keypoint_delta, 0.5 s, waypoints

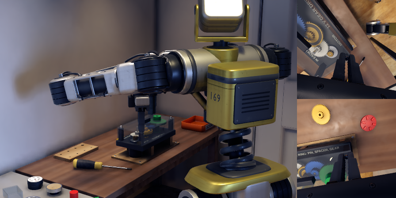R 13 472 1746, 0 100 0, 52 0 86, 8. L -25 473 1527, 0 100 0, 11 0 -99, 8. Base. Camera 600, 0 24 97, 100 0 0

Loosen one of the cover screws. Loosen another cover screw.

R500500500491500488509500512 L501500500498500485498500515 B500500500
